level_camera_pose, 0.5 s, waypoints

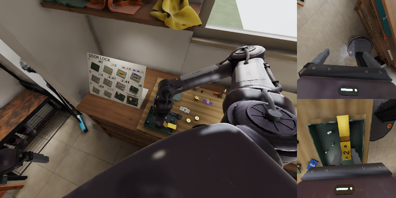R 74 646 273, 0 100 0, -34 0 -94, 31. L -408 434 13, 0 100 0, 86 0 50, 110. Base. Head -30 56. Camera 698, 0 83 56, 100 0 0
R518662318500600500466500406031 L398608253500600500586500550110 B500500500 E500500

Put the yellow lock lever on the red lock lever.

R519664318500600500466500406046
